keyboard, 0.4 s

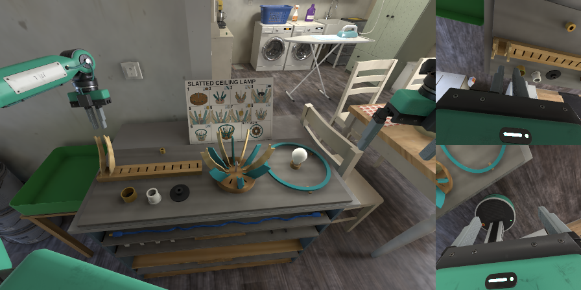R 379 265 279, 0 100 0, 97 0 -24, 110. L -428 385 528, 6 95 -31, 99 -2 13, 17. Base. Head 14 42. Camera 604, 0 67 74, 100 0 0

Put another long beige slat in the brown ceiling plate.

L> a4 f62 e1
